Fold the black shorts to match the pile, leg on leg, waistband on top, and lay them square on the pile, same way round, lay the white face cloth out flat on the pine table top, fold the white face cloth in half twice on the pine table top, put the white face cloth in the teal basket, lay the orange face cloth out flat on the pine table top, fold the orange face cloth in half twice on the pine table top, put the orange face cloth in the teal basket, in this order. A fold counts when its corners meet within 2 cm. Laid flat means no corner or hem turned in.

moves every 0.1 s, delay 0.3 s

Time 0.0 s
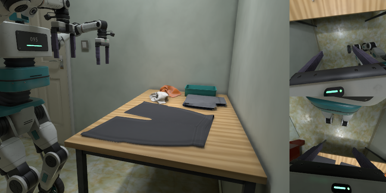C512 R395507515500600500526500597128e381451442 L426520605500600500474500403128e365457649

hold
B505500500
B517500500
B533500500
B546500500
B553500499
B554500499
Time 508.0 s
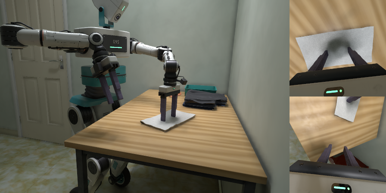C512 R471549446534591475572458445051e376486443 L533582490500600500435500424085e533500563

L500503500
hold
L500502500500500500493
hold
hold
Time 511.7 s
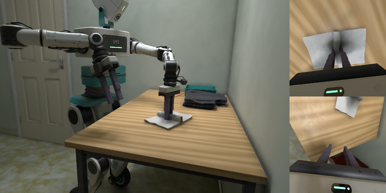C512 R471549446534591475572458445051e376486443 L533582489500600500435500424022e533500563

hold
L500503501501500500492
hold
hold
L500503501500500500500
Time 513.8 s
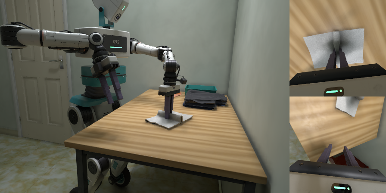C512 R471549446534591475572458445051e376486443 L533581490500600500435500424012e533500563

L500479501
L500478500
L500478500
L500478500
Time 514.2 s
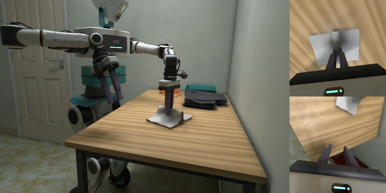C512 R471549446534591475572458445051e376486443 L533574490500600500435500424012e534497564

L500478500
L500478500e501487501
L499479500499500501500e503485502
L499479499498500502500e503488503
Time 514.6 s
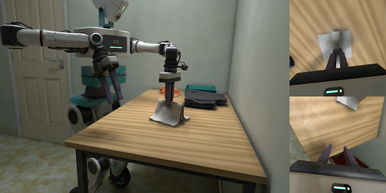C512 R472549446534591475572458445051e376486443 L533564490500600500435500424012e535492565

L497479496497500503500
L494480493496500504500
L491485490494500505500
L490491488493500506500
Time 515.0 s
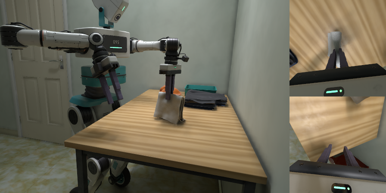C512 R471549446534591475573458445051e376486443 L533555489498600498435497424012e536487566

L489495487493500506500
L488497486493500506500
L489498487493500505500
L491499488494500504500
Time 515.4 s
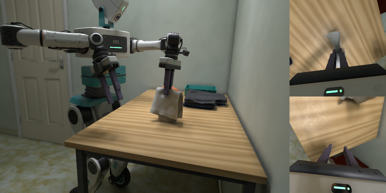C512 R472549446534591475572458445051e376486443 L529549485490599489436486425012e537486567

L493499491496500503500
L495500494498501503500
L497500497
L499500499499500500500
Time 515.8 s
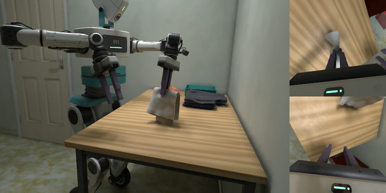C512 R471549446534591475572458445051e376486443 L525548480484597480437475427012e538488568

hold
hold
hold
hold
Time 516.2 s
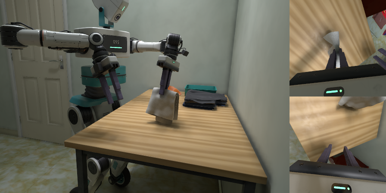C512 R471549446534591475572458445051e376486443 L523548478482596479437472428012e537489567

hold
hold
hold
hold
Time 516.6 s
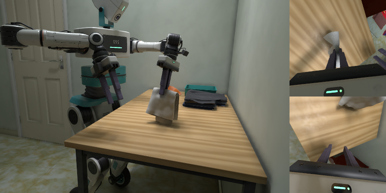C512 R471549446534591475572458445051e376486443 L523548478482596479437472427012e538489568

hold
hold
hold
hold
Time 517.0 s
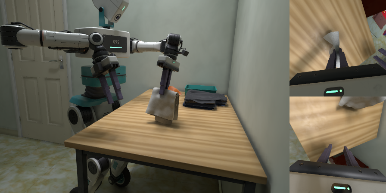C512 R471549446534591475572458445051e376486443 L523548478482596479437472427012e538489568

hold
hold
hold
hold
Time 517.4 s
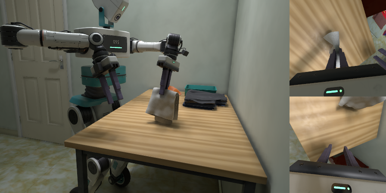C512 R471549446534591475572458445051e376486443 L523548478482596479437472427012e538489568

hold
hold
hold
hold
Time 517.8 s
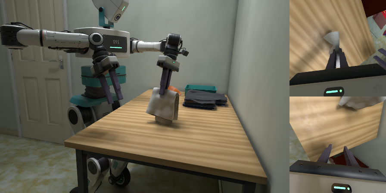C512 R471549446534591475572458445051e376486443 L523548478482596479437472428012e538489568

hold
hold
hold
L501501501500500501500
L502503502499500501500
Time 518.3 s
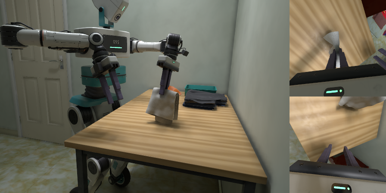C512 R471549446534591475572458445051e376486443 L523548478482596479437472428012e538489568

L503505503498500502500
L503505504497500503500
L504506505496500503500
L505507507496500503500
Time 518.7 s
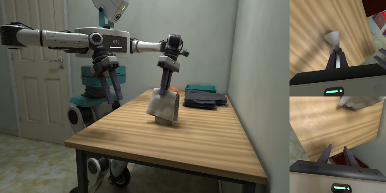C512 R471549446534591475572458445051e376486443 L524549479481596478437471428012e538490568

L507507507496500504500
L507507507496500504500
L506506507496500503500
L506506508496500503500
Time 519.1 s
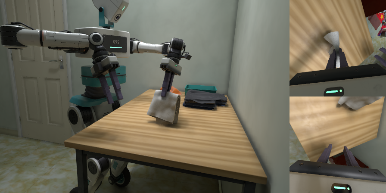C512 R471549446534591475572458445051e376486443 L526552481477593473439464429012e541493574

L506506508496500503500e506506515
L507506508497500504500e505505515
L507506508497500503500
L507506508496500503500
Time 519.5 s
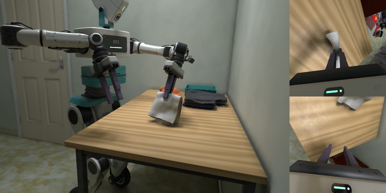C512 R471549446534591475572458445051e376486443 L529555485472590467441457432012e544498581

L506506508496500503500
L506506508497500503500
L506507507497500503500
L507507507496500503500
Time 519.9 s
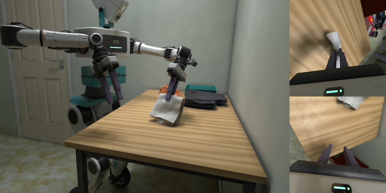C512 R471549446534591475572458445051e376486443 L532557488468587463443451434012e547501587

L507507507496500503500
L506507508497500503500
L505508507497500502500
L506509506497500502500
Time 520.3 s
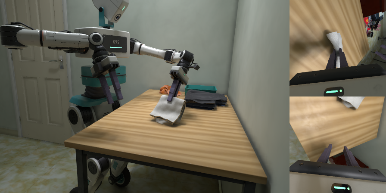C512 R471549446534591475572458445051e376486443 L535560491464584458445445437012e547504593

L506508506497500503500
L506509507497500503500
L505509507497500502500
L505509506497500502500
